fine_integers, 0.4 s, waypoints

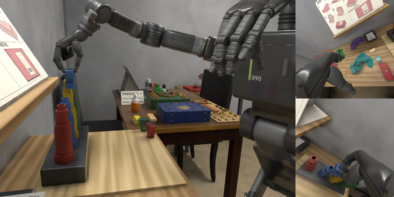R 620 -396 354, -1 0 -100, 93 -36 -1, 20, tips 15 28 124, 23 63 126, 5 63 125, -10 43 56, -22 42 51. L 468 160 405, 0 0 -100, -100 0 0, 96, tips 15 12 123, 21 -106 124, 4 -106 125, -13 -107 122, -28 -104 102. Base. Camera 821 406 434, -54 -81 -22, -84 55 2
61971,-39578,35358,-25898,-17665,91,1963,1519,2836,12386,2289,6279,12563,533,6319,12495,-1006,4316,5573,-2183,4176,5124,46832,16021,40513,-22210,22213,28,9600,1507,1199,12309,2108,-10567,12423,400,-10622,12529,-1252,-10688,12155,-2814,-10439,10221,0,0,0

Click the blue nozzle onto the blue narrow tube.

64252,-38153,32976,-25760,-17951,-22,488,2004,6426,10744,2048,4282,11762,505,4528,11602,-1019,4346,5547,-2129,4132,5162,46747,16025,40568,-22205,22212,7,9600,1507,1197,12309,2108,-10567,12423,400,-10621,12529,-1252,-10687,12155,-2814,-10439,10221,-9,0,0
